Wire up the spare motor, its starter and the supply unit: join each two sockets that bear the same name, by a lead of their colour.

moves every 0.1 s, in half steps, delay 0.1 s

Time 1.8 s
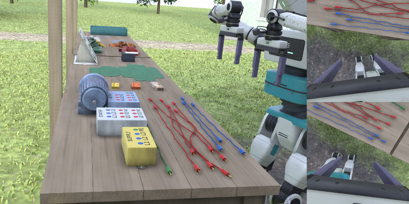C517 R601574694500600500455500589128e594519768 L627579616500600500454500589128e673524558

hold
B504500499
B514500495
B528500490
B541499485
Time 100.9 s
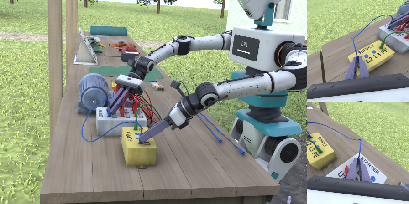C517 R465617587452567443422499563011e538557685 L499617523428567516522501598012e619556527

R504508501e503488490 L503508501e489484504
R503496501 L502496499
R503494501 L502494499
L502492499
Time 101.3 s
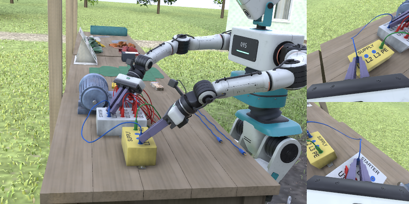C517 R465617587455570445422499563011e538555684 L499617523431571516523500597012e617554527

hold
hold
R503496501500500500511 L502494499500500500511
R503498501 L502496499
L502498499
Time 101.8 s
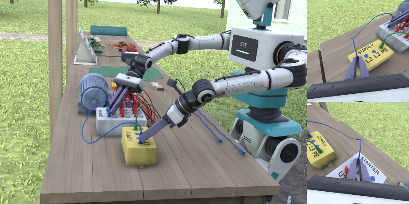C517 R465617587455571445422499563011e538555683 L499617523432571517523499597012e617553527

R502500499
R500498500
R501496502 L503498501
R508482512 L510486499
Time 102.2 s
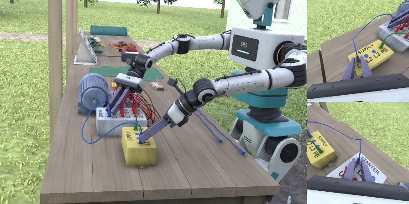C517 R465617586455571445422500563022e538554684 L499616523432571516523500597023e617553527

R518466526 L522474496
R527450535 L533462492
R533440539501498497500 L540456492
R536426542509496497500e495430553 L543446489497504497500
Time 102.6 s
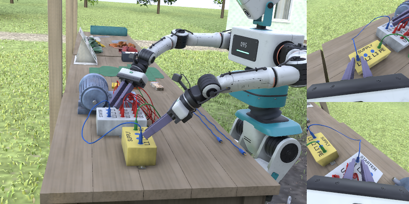C517 R469608592455571445422499563022e535545696 L504610522432571516523500597023e625550524

R541418549517494494500 L548438491490508491500
R555432572527488493500 L556430501481514481500e522450496
R568454597536482489500 L561432517474520473500
R576480611544482486500 L567456544468524469500
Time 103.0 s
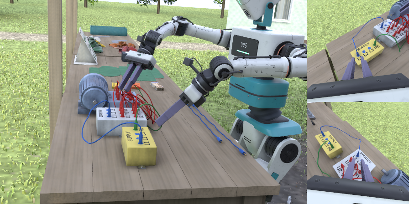C517 R480593606461580454418493557022e536530707 L516596521440579513530507595023e631540523

R581502615547480488500e512456545 L573486568466526465500
R582516617548480487500 L573506580466528463500
R581520622548480487500 L569514586464528464500e478460514
R581522622548480485500 L566522589464528464500
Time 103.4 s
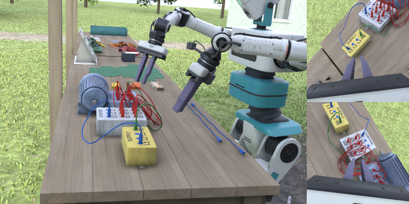C517 R497594631473594479411484542022e538522717 L531592536462593501551520583023e630533525

R581520622548480485500e511478526 L566524589464528464500
R581520620548480487500e511478519 L566524589466528463500
R583520619548480487500e510482516 L565522587466526463500
R581522622548482485500e507488514 L565522587464526464500
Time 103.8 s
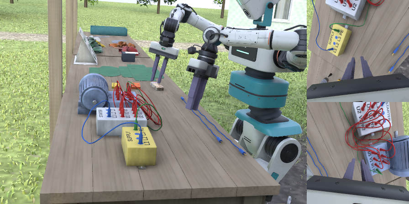C517 R514598656482598509404481522022e541518724 L545597555485597480573525564023e618525532

R581520620548482485500e506490511 L565522587464526464500
R580520618548482487500e504494505 L564522585466526465500
R580520618548480487500e503496501 L564522584466526465500
R580520618548482485500e499500498 L564524584466526465500
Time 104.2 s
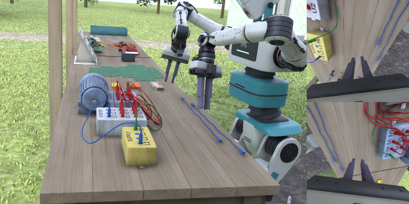C517 R534603685488589543401486500022e542516726 L561602575504587451591517539023e597519549

R577520615546482486500e495506493 L561528582469526466500e409500621
R572528606540484488500e492516488 L555538572473522471500e425506624
R563536594535488490500e486524484 L547546560477516476500e440524611
R548546576525492491500 L534552541486510484500
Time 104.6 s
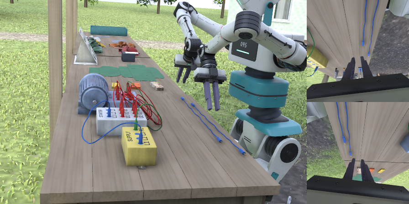C517 R548608706488576564401495487022e540519725 L572609589511574434597505522023e581522575

R534554554515494495500 L521554524493506492500
R520556531 L512552511499504496500
R508552516 L505544502
R503542508 L501532497
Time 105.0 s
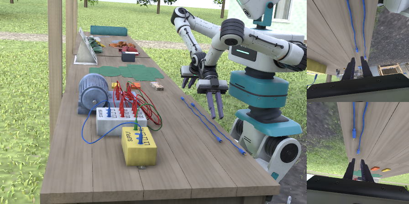C517 R554620716487569571401500483022e537527722 L577621594513569429598500518023e576530582

R499528504 L499522498
R500514500500500500500 L500512500
R500504500
hold
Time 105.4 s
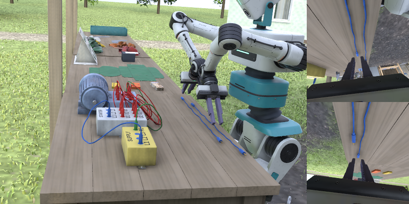C517 R554624717488569571401500483022e536530721 L577624594513570429598500518023e575532582

hold
R496522512 L502520480
R491542529e495532523 L500540460
R488548545e498546549 L505548447499498498500
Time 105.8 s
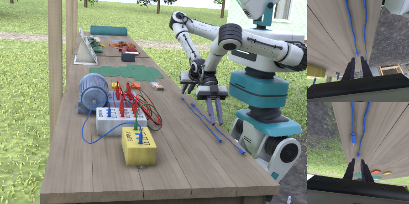C517 R554627719488569571401500483022e535533723 L577627591512570429598500518023e575534579

R488544549500498500500e502548561 L509544448
R494534536e503540545 L509534465
R499522515e502528523 L504522486
R499510503e501516508 L499512496
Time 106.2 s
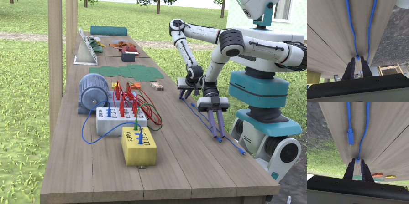C517 R552636727488569571402500483022e536542733 L578635582514569429598500518023e576538575

hold
hold
R499502498500500500478 L500502500500500500478
hold
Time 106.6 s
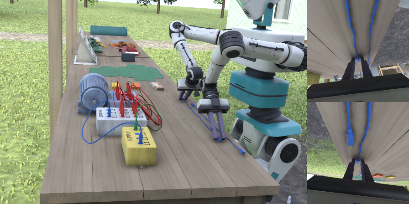C517 R552636728487569571402500482022e536543733 L578636582513569429598500518023e576538575

hold
hold
L502502499502500499500
hold
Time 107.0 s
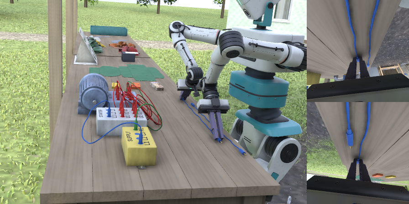C517 R552636727487569571402500482011e536543733 L578636582513569429598500518012e576538575

hold
hold
R501484496 L499488504
R500462489497500499500 L499472509
R500442483496502499500 L498458511e505466502
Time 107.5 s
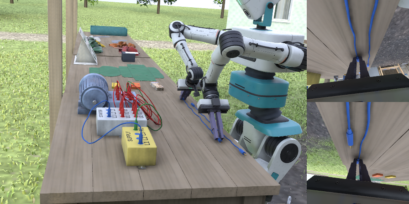C517 R552634727487569571402500482011e537540734 L578634582513570429598500518012e576536575

R500432477496502501500 L496450514503498503500
R494424466491504503500 L495440515506494506500
R486418454484508503500 L489434510510490511500
R473418435477512506500 L478426504517486517500
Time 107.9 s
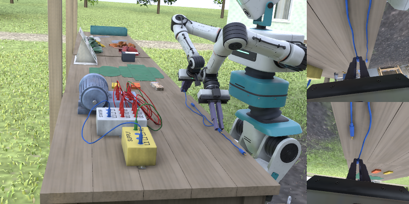C517 R551618720488574566401497485011e540529738 L577623585513573433598503521012e580526571

R459424419471514508500 L465422498523482524500
R445440405465514508500e518462509 L452428483528480526500
R434458398463516509500e509474497 L441438470528478526500
R425470395463516509500e502486487 L433452460528478526500
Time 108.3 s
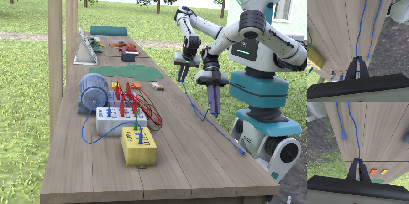C517 R541604702489587549401490497011e544521740 L568607583507586449592514536012e594516555

R422476394464514511500 L428462453527478529500e568494434
R422478394462514511500 L424470448527478529500e563504439
R422480394462516511500 L424474446527478529500e557516446
R419480393462516511500 L425476444527478529500e553522452
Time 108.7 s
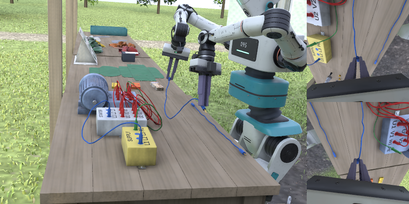C517 R524598679487596525402484512011e542520735 L552599573496595469581522555012e608517541

R419480391462516511500 L425476444527478529500e547524458
R419480391462516511500 L423476445528478530500e540526464
R419480391461516510500 L424478446528478530500e535528468
R419480391459516510500 L426478446530478530500e530530472
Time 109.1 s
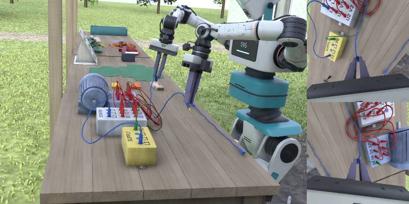C517 R507593656482598500406483529011e539522727 L536593561479597488565524572012e617523533

R419480391460516512500 L425476444529478528500e522528479
R419480393462516511500 L423476445527478529500e516528484
R419480391462516511500 L423476445528478530500e510528486
R419482391462516511500 L422482443530478530500e502532489
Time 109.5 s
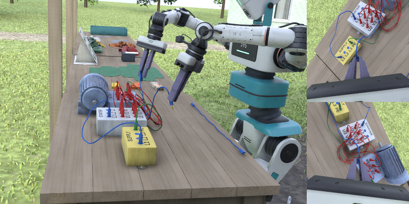C517 R489588633474593475411487545011e537526717 L519588549460591503547518586012e620529529

R421484390460516512500 L423492445530478530500e497532492
R419494393462516511500 L426514448527478529500
R423510398464516511500 L435534453524480525500
R438538414470514511500 L454554465518484521500
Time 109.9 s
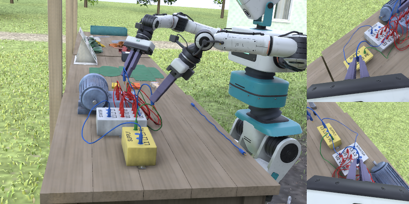C517 R472585610463581454418495557011e535534704 L503589537440579514530506595012e618537528

R453564434477510508500 L472564480512490515500
R471576461487504505500 L487562494507494508500
R487578481494502502500e502540482 L496556499
R495568493 L499546503e496514501
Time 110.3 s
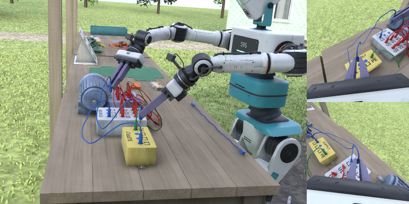C517 R463600598457572446422500563011e535545696 L497603533432572516523500597012e618546527

R499554498 L501538502
R500542500500500500500 L500528500
R500530500 L500520500
R502516499 L500510500
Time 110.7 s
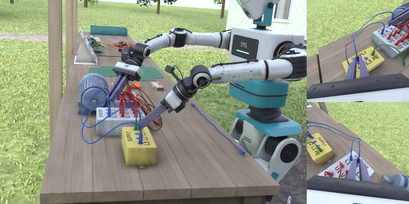C517 R462609597456571445422500563011e535550695 L497609533432572516523500597012e617548527

hold
hold
hold
hold
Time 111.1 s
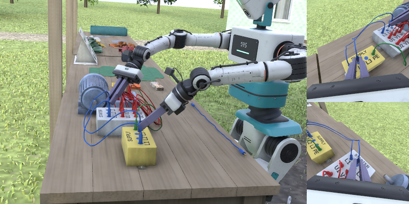C517 R463610597456572446422500563011e535550695 L497610533432572516523500597012e617548527

hold
hold
hold
hold
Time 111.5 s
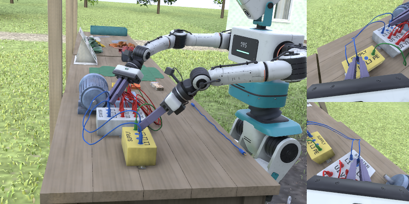C517 R463610597456572446422500563011e535550695 L497610533432572516523500597012e617548527

hold
hold
R500504500 L501504502501500502500
R500508500 L501508504
R500510500 L501510502
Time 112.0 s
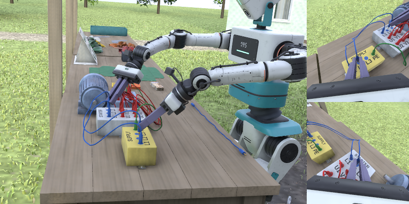C517 R463611597456572446422500563011e535551695 L497610533432572516523500597012e617549527

R500510500 L499512503
R500512500 L498512501
R500512500 L500514500
R500512500 L502514499
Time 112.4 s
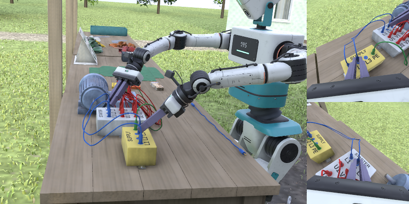C517 R463613597456572445422500563011e535552694 L497613534432571516523500597012e617550527

R500514500 L501514502
R500514500500500500500 L501512502
R500512500500500500500
hold
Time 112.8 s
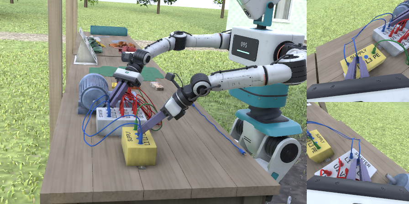C517 R463614597456571445422500563011e535552695 L497614534431571516523501597012e617550527

hold
R500522500 L503518501
R503534501 L503530501
R504540501 L505536502
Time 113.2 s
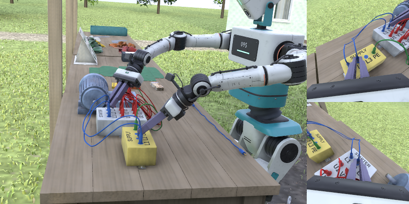C517 R463615597455570445422500563011e535553695 L497615534431570516523501597012e617552527

R504546501 L507542502
R507554502 L508552504
R507558502 L508552504
L510550503
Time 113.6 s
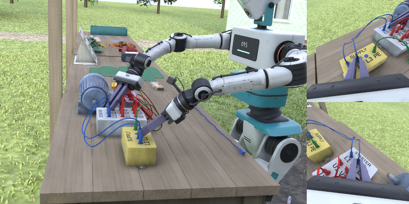C517 R463617597454568443422499563011e535555695 L497617533428568515522501598011e617553527

R507550502
R505538502 L508538504
R503524501 L505522502e491492503
R503508501 L503508503e491486503
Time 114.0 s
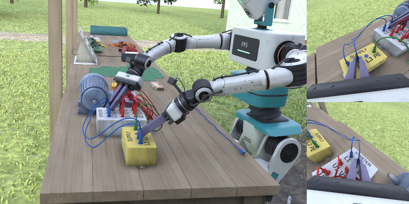C517 R463617597454569444422500563011e535555695 L497617533429568515522501598011e617553527

R501496502 L501496502e495486504
R501494502 L503494501e494490502
L503492501
hold
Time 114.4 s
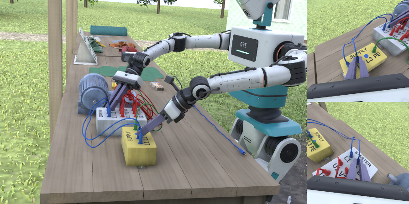C517 R463617597456571445422500563011e535554695 L497617533432571516523500597011e616551528

hold
R501496502500500500511 L503494501500500500511
R501498502 L503496501
L503498501
R501500502 L503500501
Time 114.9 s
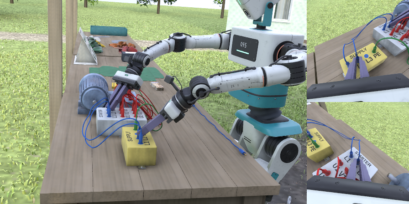C517 R463617597456571445422500563017e535554694 L497617533432571516523500597011e616551528

R501498502 L503498501
R503496501 L504494501
R510480511 L515482499
R519464525e489462542 L527468497
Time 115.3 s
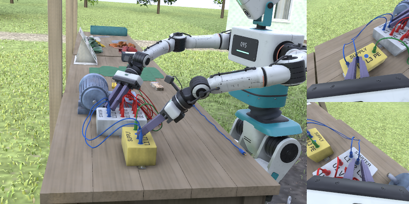C517 R463616597456571445422500563022e534553696 L497617533432571516523500597013e617550527

R528450537e490452555 L538454493
R531442540504500499500e494450555 L540452492
R534430543511496496500e499444545 L543444491496506495500
R543422549520490495500e505438538 L550436491489510487500
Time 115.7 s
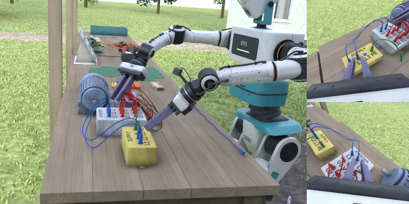C517 R469604605456572446422499563022e533541708 L505607532432572516523501597022e626545524

R564430562531486493500e510432535 L561428498479516478500
R588456579545482488500e514434527 L575436509470524468500
R600482585550478486500e514446521 L587460524463528462500
R606506590552476486500e512460517 L596490538463528460500
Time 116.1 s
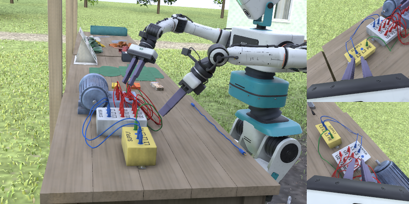C517 R487591622467588466414488550022e536528715 L522592533451587508541514590022e630536524

R609520591552478486500e512466509 L600510547463528460500
R609522591552478486500e511468500 L600520549463528460500
R608524589552478486500e510472492 L599524552460528459500
R608524589552478486500e509476484 L597526553460530459500
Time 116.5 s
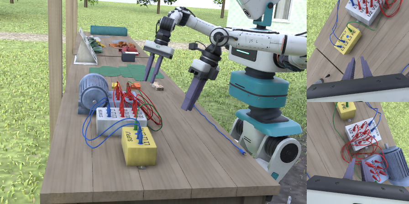C517 R507595639478597492407481532022e538521717 L541594542474596492560523576022e630529526

R611524590552478486500e507482478 L597526553462530458500
R611524590552478486500e506484470 L599526552463528460500
R610524588554478485500e506488462 L600526554463528460500
R608524589554478485500e503496454 L597526553462528458500
